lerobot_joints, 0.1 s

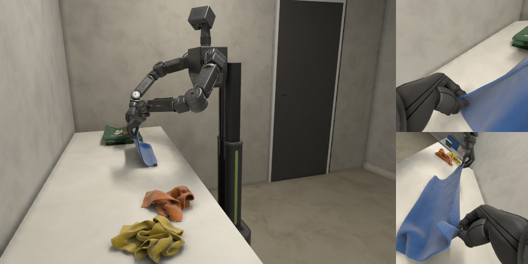R joints 77 57 -117 85 130 -26 -67, 496 -264 978, 0 0 -100, 46 89 0, 0, tips 12 43 100, 18 54 106, 4 44 103, -11 43 103, -23 44 92. L joints 38 41 -61 96 45 -50 46, 517 112 990, -16 -30 -94, -98 19 11, 0, tips 14 -37 104, 19 -46 107, 3 -42 106, -11 -38 102, -24 -40 92. Torso joints 934. Base. Camera 617 1641 1372, -29 -93 -24, -95 30 -2
{"right_j1.pos": 77.4, "right_j2.pos": 56.7, "right_j3.pos": -117.5, "right_j4.pos": 85.5, "right_j5.pos": 129.6, "right_j6.pos": -25.5, "right_j7.pos": -67.1, "right_grip.pos": 0, "right_thumb_x.pos": 12.0, "right_thumb_y.pos": 42.9, "right_thumb_z.pos": 100.5, "right_index_x.pos": 17.8, "right_index_y.pos": 53.7, "right_index_z.pos": 106.5, "right_middle_x.pos": 4.2, "right_middle_y.pos": 44.2, "right_middle_z.pos": 103.1, "right_ring_x.pos": -10.8, "right_ring_y.pos": 43.2, "right_ring_z.pos": 102.5, "right_little_x.pos": -23.3, "right_little_y.pos": 44.4, "right_little_z.pos": 92.1, "left_j1.pos": 38.3, "left_j2.pos": 40.7, "left_j3.pos": -61.2, "left_j4.pos": 96.0, "left_j5.pos": 45.0, "left_j6.pos": -50.0, "left_j7.pos": 46.3, "left_grip.pos": 0, "left_thumb_x.pos": 14.2, "left_thumb_y.pos": -37.2, "left_thumb_z.pos": 103.9, "left_index_x.pos": 19.1, "left_index_y.pos": -45.9, "left_index_z.pos": 106.6, "left_middle_x.pos": 3.1, "left_middle_y.pos": -41.9, "left_middle_z.pos": 105.5, "left_ring_x.pos": -10.6, "left_ring_y.pos": -38.1, "left_ring_z.pos": 101.6, "left_little_x.pos": -23.5, "left_little_y.pos": -39.9, "left_little_z.pos": 92.0, "t1.pos": 933.5, "forward.pos": 0.0, "left.pos": 0.0, "turn_left.pos": 0.0}

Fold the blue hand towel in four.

{"right_j1.pos": 71.9, "right_j2.pos": 51.7, "right_j3.pos": -113.4, "right_j4.pos": 76.4, "right_j5.pos": 132.8, "right_j6.pos": -25.0, "right_j7.pos": -69.3, "right_grip.pos": 0, "right_thumb_x.pos": 18.3, "right_thumb_y.pos": 69.6, "right_thumb_z.pos": 81.7, "right_index_x.pos": 16.5, "right_index_y.pos": 26.0, "right_index_z.pos": 93.8, "right_middle_x.pos": 4.3, "right_middle_y.pos": 38.2, "right_middle_z.pos": 100.0, "right_ring_x.pos": -10.8, "right_ring_y.pos": 43.6, "right_ring_z.pos": 102.5, "right_little_x.pos": -23.2, "right_little_y.pos": 44.4, "right_little_z.pos": 92.1, "left_j1.pos": 41.1, "left_j2.pos": 34.9, "left_j3.pos": -62.6, "left_j4.pos": 83.8, "left_j5.pos": 48.7, "left_j6.pos": -48.2, "left_j7.pos": 39.9, "left_grip.pos": 0, "left_thumb_x.pos": 19.7, "left_thumb_y.pos": -74.4, "left_thumb_z.pos": 77.7, "left_index_x.pos": 14.7, "left_index_y.pos": -18.6, "left_index_z.pos": 92.0, "left_middle_x.pos": 4.5, "left_middle_y.pos": -29.1, "left_middle_z.pos": 97.8, "left_ring_x.pos": -10.6, "left_ring_y.pos": -38.8, "left_ring_z.pos": 101.6, "left_little_x.pos": -23.5, "left_little_y.pos": -39.8, "left_little_z.pos": 92.0, "t1.pos": 933.6, "forward.pos": 0.0, "left.pos": 0.0, "turn_left.pos": 0.0}
